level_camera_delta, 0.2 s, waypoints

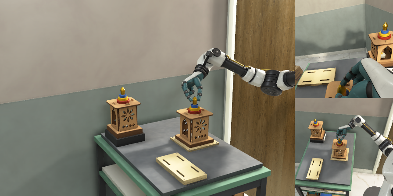R 191 524 1603, 14 69 -71, -98 0 -19, 8, tips 15 31 124, 15 63 125, 7 45 63, -10 43 56, -22 42 51. Base. Camera 748, -1 31 95, 100 2 0

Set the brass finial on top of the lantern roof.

R500500500500500500505t500496500i500504500m500500500r500500500l500500500 B500500500
